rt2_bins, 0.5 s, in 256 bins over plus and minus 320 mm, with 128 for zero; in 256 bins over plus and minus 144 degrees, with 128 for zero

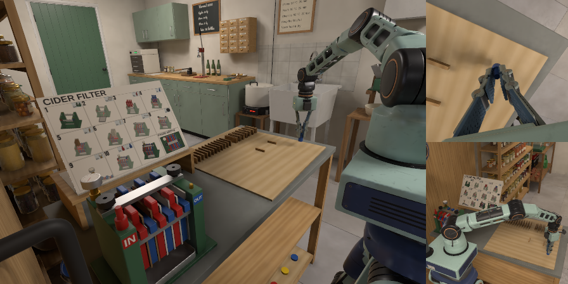R 431 -505 78, 0 0 -100, -78 -62 0, 11. Base. Camera 23 571 486, 63 -67 -38, -74 -67 -4

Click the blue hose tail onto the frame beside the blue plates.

0 125 175 153 128 128 141 255 128 128 128
